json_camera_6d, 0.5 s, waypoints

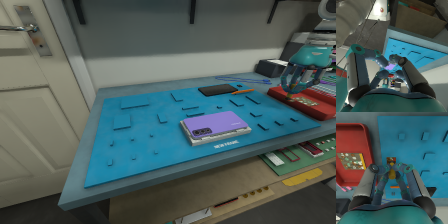R 399 -72 414, -1 83 55, -88 -27 40, 7, tips 0 -10 122, 10 0 122, 0 11 123, -10 0 123. L -237 22 144, 40 68 62, -90 15 41, 6, tips 0 0 123, 19 0 91, 0 -19 91, -19 0 91. Base. Head -27 35. Camera 260, 0 -82 -57
{"right": {"position": [0.399, -0.072, 0.414], "rotation": [-0.484, 0.483, -0.730, -0.875, -0.272, 0.400], "gripper": 0.007, "thumb": [0.000, -0.010, 0.122], "index": [0.010, 0.000, 0.122], "middle": [0.000, 0.011, 0.123], "ring": [-0.010, 0.000, 0.123]}, "left": {"position": [-0.237, 0.022, 0.144], "rotation": [-0.188, 0.721, -0.667, -0.899, 0.147, 0.413], "gripper": 0.006, "thumb": [0.000, 0.000, 0.123], "index": [0.019, 0.000, 0.091], "middle": [0.000, -0.019, 0.091], "ring": [-0.019, 0.000, 0.091]}, "base": [0.000, 0.000, 0.000], "head": [-0.472, 0.611]}

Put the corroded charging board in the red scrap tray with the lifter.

{"right": {"position": [0.512, -0.072, 0.423], "rotation": [-0.491, 0.479, -0.728, -0.871, -0.276, 0.407], "gripper": 0.000, "thumb": [0.000, 0.012, 0.107], "index": [-0.022, 0.001, 0.096], "middle": [0.001, -0.022, 0.097], "ring": [0.022, 0.001, 0.098]}, "left": {"position": [-0.237, 0.022, 0.144], "rotation": [-0.188, 0.721, -0.667, -0.899, 0.147, 0.413], "gripper": 0.006, "thumb": [0.000, 0.000, 0.124], "index": [0.020, 0.000, 0.092], "middle": [0.000, -0.019, 0.092], "ring": [-0.020, 0.000, 0.092]}, "base": [0.000, 0.000, 0.000], "head": [-0.471, 0.612]}
